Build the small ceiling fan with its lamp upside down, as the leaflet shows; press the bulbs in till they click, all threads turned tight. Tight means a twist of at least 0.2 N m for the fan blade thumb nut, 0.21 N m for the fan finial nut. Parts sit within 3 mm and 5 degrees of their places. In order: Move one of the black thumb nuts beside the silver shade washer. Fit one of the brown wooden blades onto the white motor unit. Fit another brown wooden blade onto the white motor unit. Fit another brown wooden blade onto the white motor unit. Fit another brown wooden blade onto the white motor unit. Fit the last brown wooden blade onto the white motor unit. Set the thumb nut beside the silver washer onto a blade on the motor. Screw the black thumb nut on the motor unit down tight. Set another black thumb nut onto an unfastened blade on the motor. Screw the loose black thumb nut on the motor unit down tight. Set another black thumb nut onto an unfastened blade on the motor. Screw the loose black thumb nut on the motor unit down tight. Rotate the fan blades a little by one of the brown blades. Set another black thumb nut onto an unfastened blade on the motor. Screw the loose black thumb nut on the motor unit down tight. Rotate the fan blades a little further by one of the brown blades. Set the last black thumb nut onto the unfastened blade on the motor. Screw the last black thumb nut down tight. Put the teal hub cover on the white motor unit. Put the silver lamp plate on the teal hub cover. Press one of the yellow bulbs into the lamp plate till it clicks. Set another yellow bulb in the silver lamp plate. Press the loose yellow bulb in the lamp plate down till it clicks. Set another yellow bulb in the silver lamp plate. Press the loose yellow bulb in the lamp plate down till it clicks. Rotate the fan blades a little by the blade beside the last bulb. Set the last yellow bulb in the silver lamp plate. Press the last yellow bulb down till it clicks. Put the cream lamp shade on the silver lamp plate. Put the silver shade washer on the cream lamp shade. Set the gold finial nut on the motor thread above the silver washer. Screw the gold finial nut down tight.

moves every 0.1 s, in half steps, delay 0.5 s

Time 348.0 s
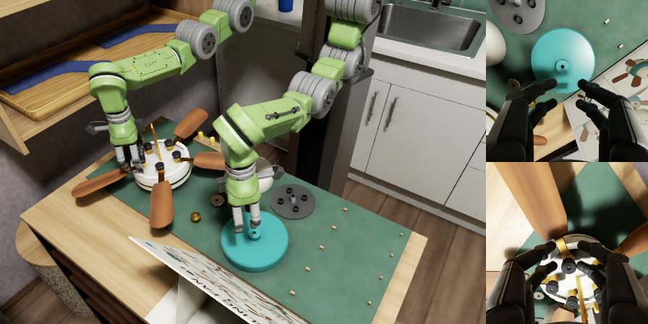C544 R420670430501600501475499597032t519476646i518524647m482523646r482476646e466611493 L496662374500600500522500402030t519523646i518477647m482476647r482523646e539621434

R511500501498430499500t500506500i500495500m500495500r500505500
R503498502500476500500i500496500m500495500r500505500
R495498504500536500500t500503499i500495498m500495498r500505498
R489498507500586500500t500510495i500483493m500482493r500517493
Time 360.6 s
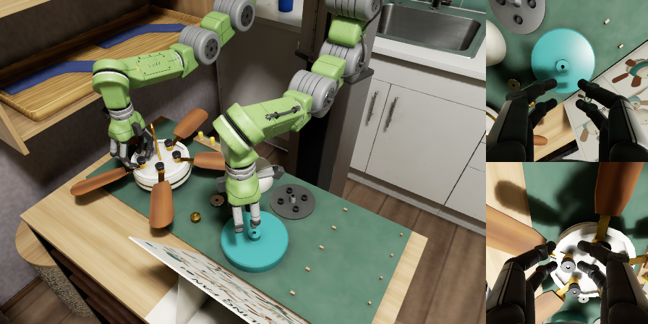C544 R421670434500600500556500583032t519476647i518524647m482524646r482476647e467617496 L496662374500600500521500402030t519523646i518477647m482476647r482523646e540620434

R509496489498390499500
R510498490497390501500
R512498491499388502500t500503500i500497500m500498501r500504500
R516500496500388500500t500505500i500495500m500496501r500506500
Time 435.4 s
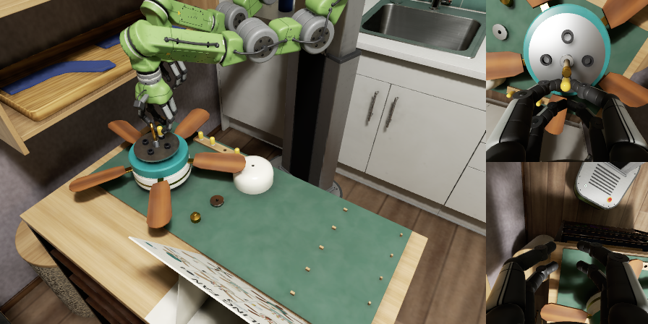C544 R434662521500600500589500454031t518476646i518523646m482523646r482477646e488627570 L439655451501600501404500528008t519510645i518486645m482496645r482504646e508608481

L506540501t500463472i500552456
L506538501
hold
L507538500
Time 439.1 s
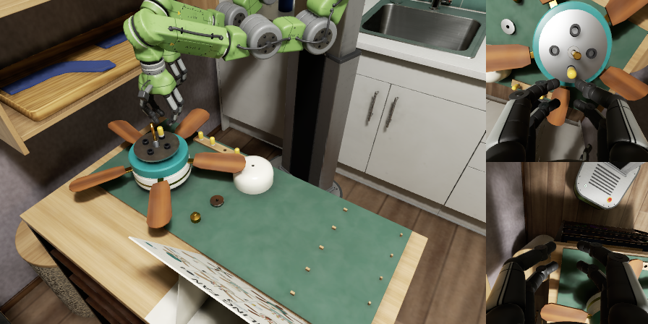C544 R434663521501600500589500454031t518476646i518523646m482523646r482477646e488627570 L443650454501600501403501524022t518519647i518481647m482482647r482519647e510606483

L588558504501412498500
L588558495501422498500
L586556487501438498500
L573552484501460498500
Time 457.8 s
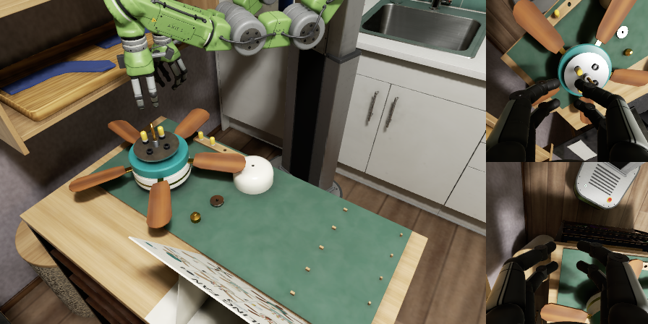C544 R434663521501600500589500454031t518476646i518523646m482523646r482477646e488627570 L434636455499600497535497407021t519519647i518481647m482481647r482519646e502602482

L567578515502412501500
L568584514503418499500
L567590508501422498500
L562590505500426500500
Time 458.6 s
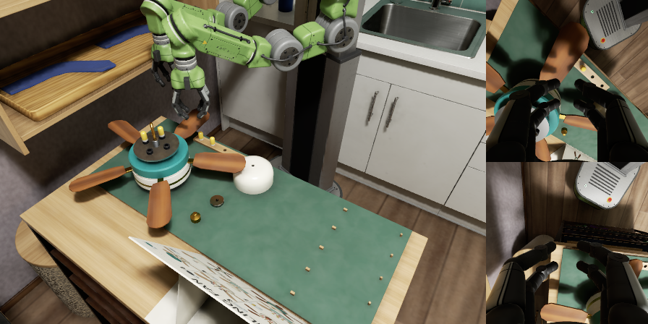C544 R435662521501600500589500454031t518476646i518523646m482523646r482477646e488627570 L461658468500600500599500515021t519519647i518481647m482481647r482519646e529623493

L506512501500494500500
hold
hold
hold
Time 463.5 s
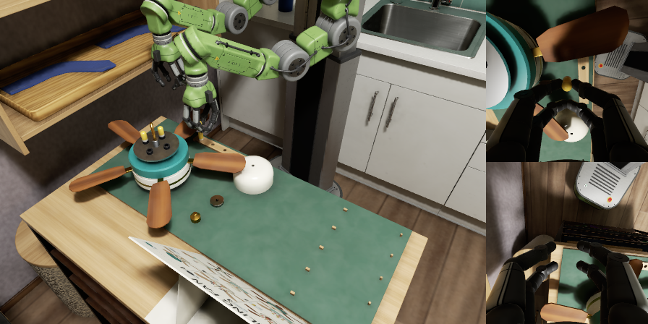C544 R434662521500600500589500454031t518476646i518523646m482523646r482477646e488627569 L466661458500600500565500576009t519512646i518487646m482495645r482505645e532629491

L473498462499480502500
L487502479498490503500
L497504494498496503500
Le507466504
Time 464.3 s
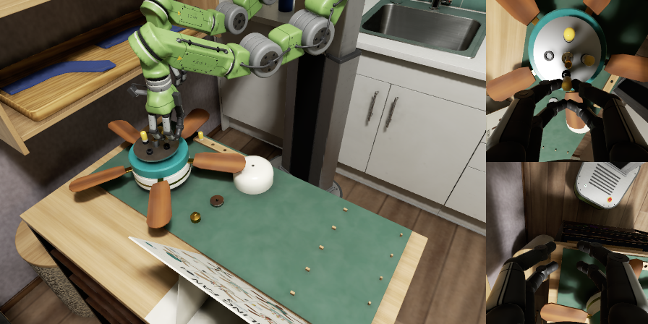C544 R434663521500600500589500454031t518476646i518523646m482523646r482477646e488627570 L448651435500600500530500595009t519512646i518487646m482495645r482505645e510614473

hold
hold
L501502503501500498500t500473485i500537477m500533477r500467477
L499508502t500462473i500550458m500546457r500454458
L499512502501498498500t500460469i500553452m500548451r500452452
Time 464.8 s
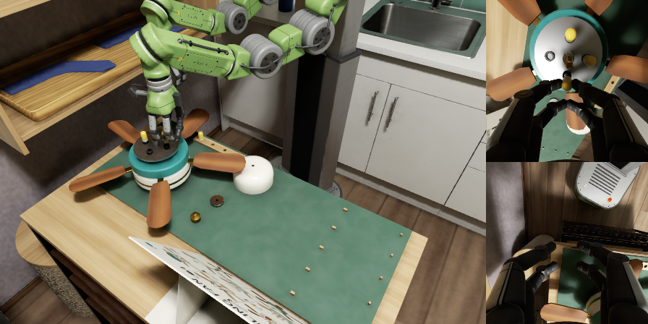C544 R434663521500600500589500454031t518476646i518523646m482523646r482477646e488627570 L448651435499600500530500595009t519512646i518487646m482495645r482505645e510615473

L500512500r500452452
L502510501t500461470
L503508502t500462471i500554451
hold
hold
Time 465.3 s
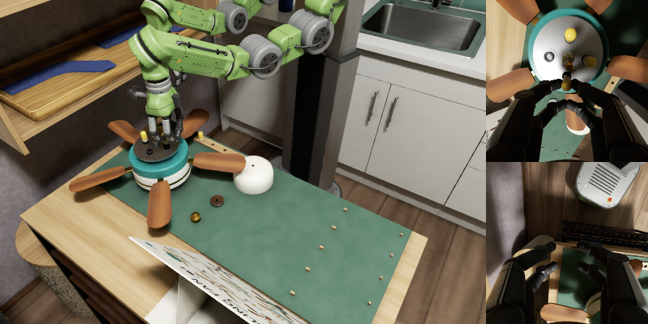C544 R435662521500600500589500454031t518476646i518523646m482523646r482477646e488627570 L448652435500600500530499595008t519511646i518487646m482496645r482505645e510615473

hold
L502500504500494500500
L503502506500486500500
L505502507500488500500
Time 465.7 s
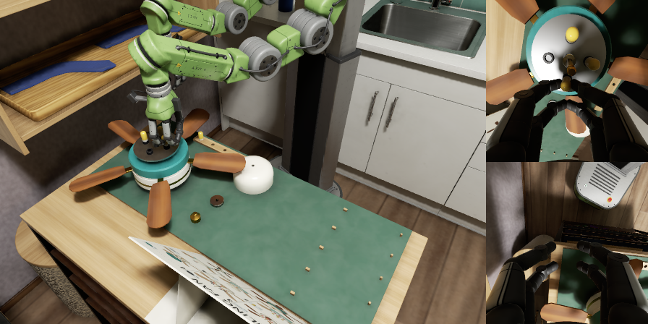C544 R434662521500600500589500454031t518476646i518523646m482523646r482477646e488627570 L448655435501600501529499596008t519510645i518486646m482496645r482504644e509617473

L504504505
L505508503500498500500
L505512503
L505520503
L505528503
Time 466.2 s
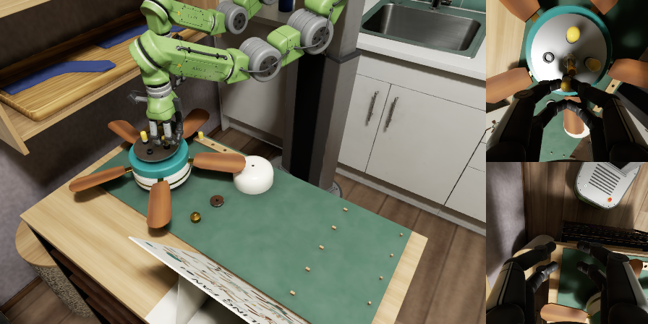C544 R434662521500600500589500454031t518476646i518523646m482523646r482477646e488627570 L448655435501600501526499597008t519510645i518486646m482496645r482504644e510618473

L506534501
L508538502
L508538502
L506538501
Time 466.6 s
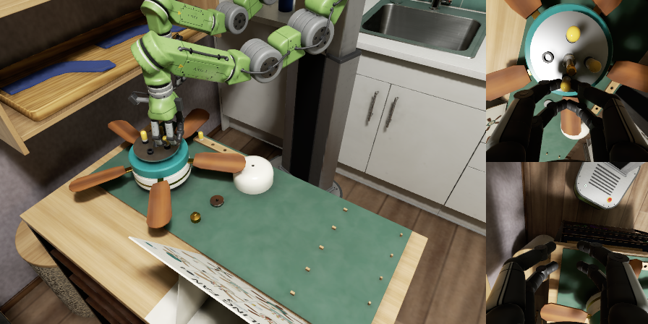C544 R435662521500600500589500454031t518476646i518523646m482523646r482477646e488627570 L448656436500600500522500598008t519510645i518486646m482496645r482504644e510619473

Lt499466475i500556452
hold
hold
L504526500
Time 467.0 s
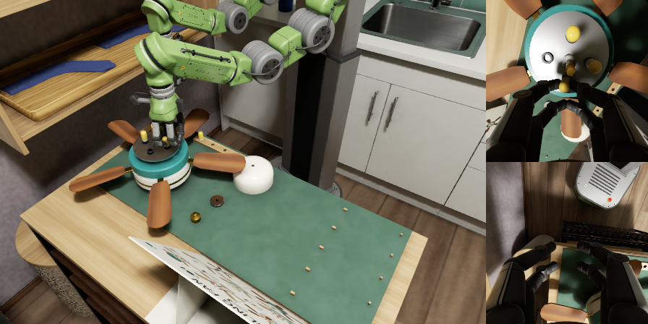C544 R435662522500600500589500454031t518476646i518523646m482523646r482477646e488627569 L448657436498600500522501598007t519508643i518485646m482496645r482504644e511621473

L504514500
L503502499
L500492500
L502490501
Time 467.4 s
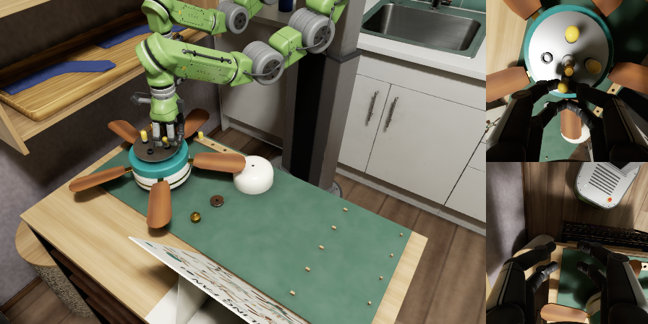C544 R435662522500600500589500454031t518476646i518523646m482523646r482477646e487628569 L448657436497600500522501598007t518507642i518484646m482496645r482504644e511622473

L501488503
L502490504
hold
hold
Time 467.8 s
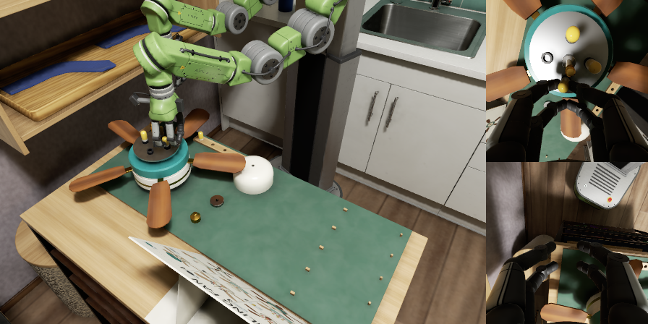C544 R435662521500600500589500454031t518476646i518523646m482523646r482477646e487628569 L448656436499600500522500598007t518507642i518484646m482496645r482504644e510620473

hold
hold
L504500500
hold
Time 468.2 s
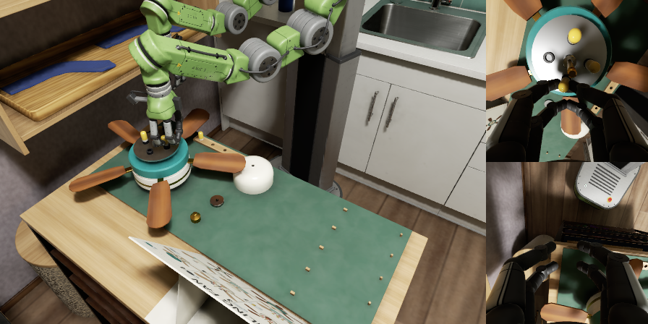C544 R434662521500600500589500454031t518476646i518523646m482523646r482477646e488627570 L448655436501600501522499598007t518507643i518484646m482496645r482504644e509618473

L503502502
L503504502
L503504502
L503506502
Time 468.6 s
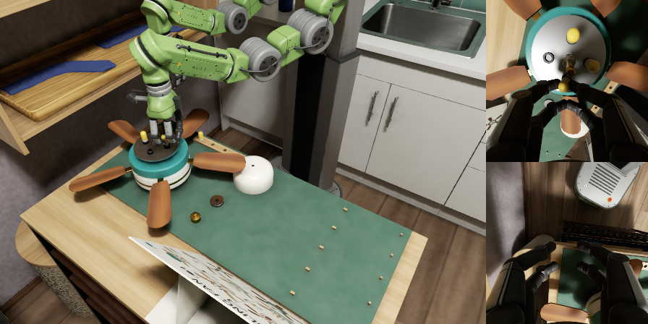C544 R434662521500600500589500454031t518476646i518523646m482523646r482477646e488627570 L448654436501600501522499598007t518508643i518484646m482496645r482504644e509618473

L504508500
L504512500
L506520501
L508528502
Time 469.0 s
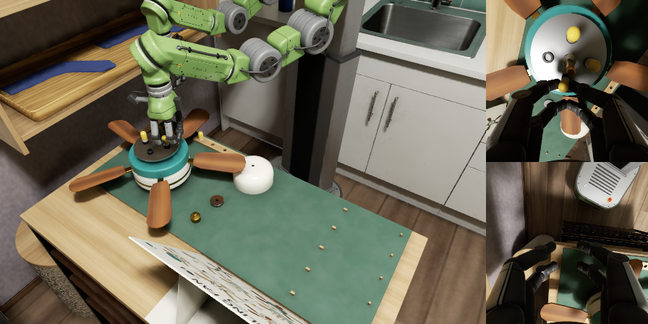C544 R434662521500600500589500454031t518476646i518523646m482523646r482477646e488627570 L448655436501600501522499598007t518507643i518484646m482496645r482504644e510618473

L508536502
L506542501
L508546502
L509548501
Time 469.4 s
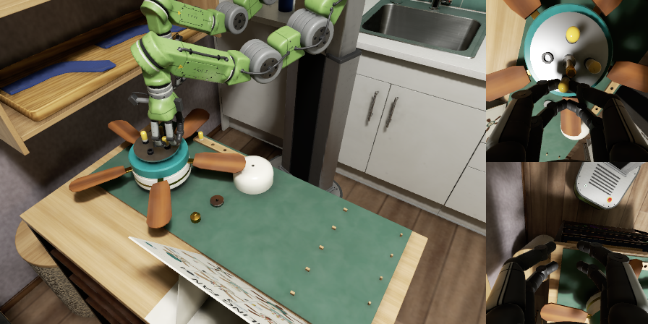C544 R435662521500600500589500454031t518476646i518523646m482523646r482477646e488627570 L448656436500600500522499598007t518507643i518484646m482496645r482504644e510619473

hold
hold
Lt501468478
hold
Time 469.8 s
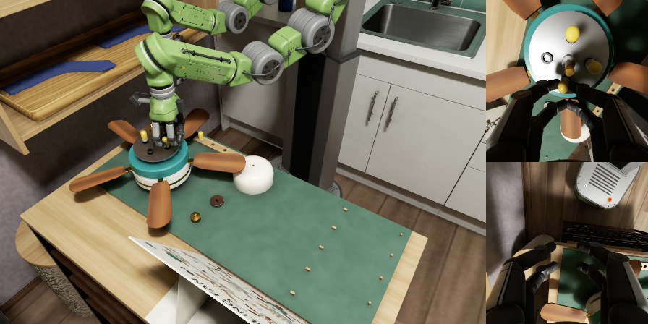C544 R435662522500600500589500454031t518476646i518523646m482523646r482477646e488627569 L448657436498600499522501598007t518507642i518483646m482496645r482504644e511622473

hold
L505532499
L504520498
L501506498
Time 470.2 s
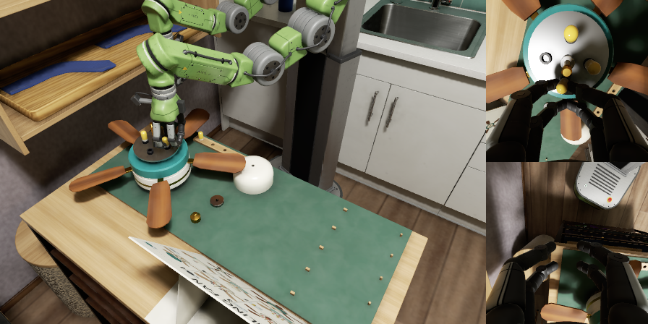C544 R435662522500600500589500454031t518476646i518523646m482523646r482477646e487628569 L448657436497600499522502598007t518505641i518482646m482496645r482504644e511623474

L501492498
L500488500
L502486501
hold
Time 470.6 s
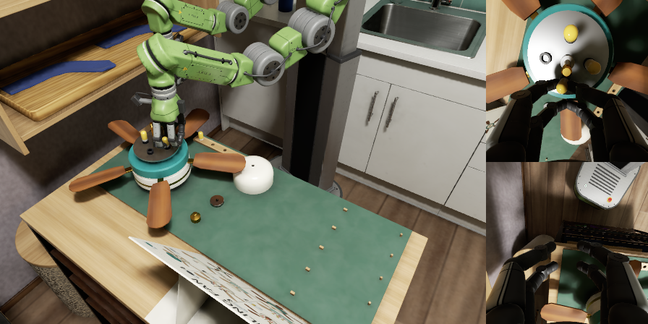C544 R435662522500600500589500454031t518476646i518523646m482523646r482477646e487628569 L448657436497600499522501597007t518505641i518482646m482496645r482504644e511623474

L504492505
Lt500467475i500558449
hold
hold
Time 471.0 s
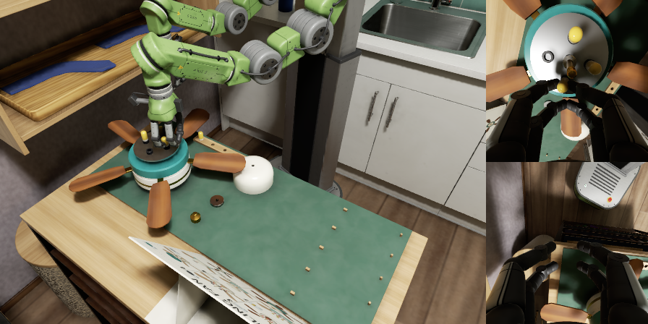C544 R434663521501600500589500454031t518476646i518523646m482523646r482477646e487627569 L448656436500600501522499598007t518506642i518483646m482496645r482504644e510619473

hold
L504500500
L504502500
L503502502
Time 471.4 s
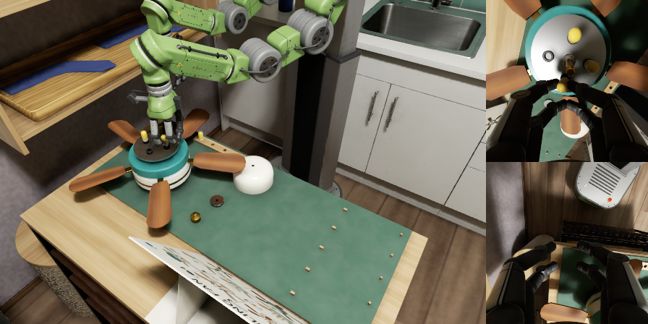C544 R435662521500600500589500454031t518476646i518523646m482523646r482477646e488627570 L448655436501600501522499598007t519506642i518482647m482496645r482504644e510618473

L503502502
L503504502
L502504501
L502504501
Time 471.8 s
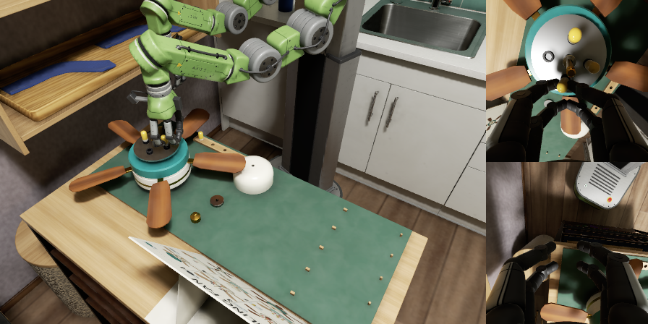C544 R434662521500600500589500454031t518476646i518523646m482523646r482477646e488627570 L448655436501600501522499598007t519506642i518482647m482496645r482504644e510618473

L503508502
L506514501
L506520501
L508528502
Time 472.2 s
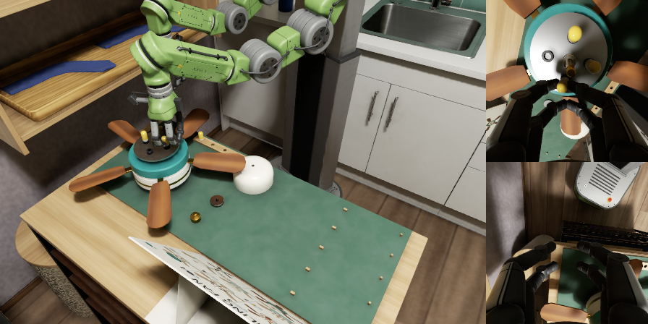C544 R434662521500600500589500454031t518476646i518523646m482523646r482477646e488627570 L448656436501600501522499598007t519506642i518482647m482496645r482504644e510619473

L508534502
L506540501
L508546502t500469477i500558450
L508552502
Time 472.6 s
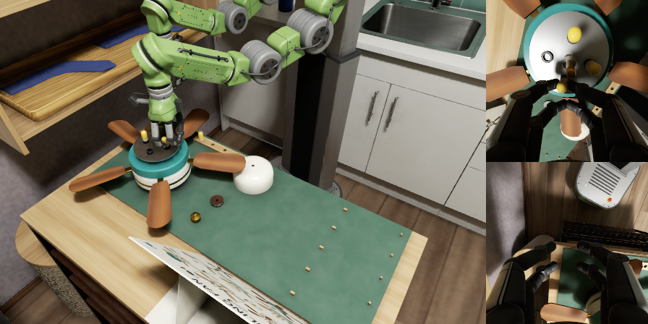C544 R435662521500600500589500454031t518476646i518523646m482523646r482477646e488627570 L448657436500600500522500598007t519506642i518482647m482496645r482504644e510620473

hold
L504532498t500471480
hold
hold
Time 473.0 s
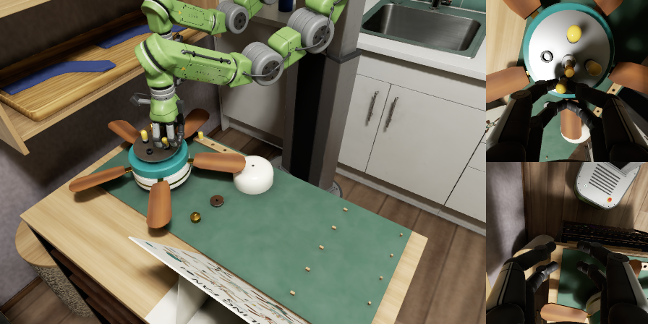C544 R435662522500600500589500454031t518476646i518523646m482523646r482477646e488627569 L448657436498600499522501598007t519505641i518482646m482496645r482504644e511622473

L505514499
L504500500t500478487i500551467m500541467r500460467
L504498500t500492496i500521493m500516492r500484492
Lt500500499i500500499m500500501r500500501
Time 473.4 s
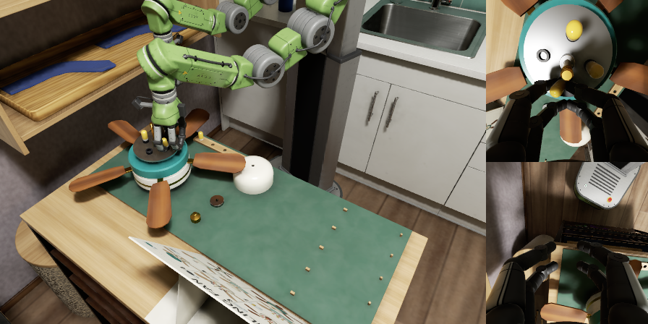C544 R435662522500600500589500454031t518476646i518523646m482523646r482477646e487628569 L449660436498600500522501598006t518503639i518480646m482496645r482504644e511624474

Lt500500499i500499500m500499500r500501500
Lt500500498i500498499m500499499r500501499
L503500502t500501499i500499500m500499499r500501499
Lt500501499i500498499m500498499r500502499
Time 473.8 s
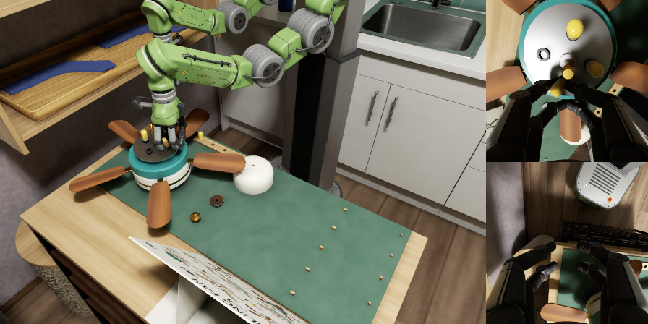C544 R434663521500600500589500454031t518476646i518523646m482523646r482477646e487628569 L449660436499600500522500598007t519503640i518480647m482496645r482505645e511623474

Lt500501500
Lt500501500i500498500m500499500r500501500
hold
hold
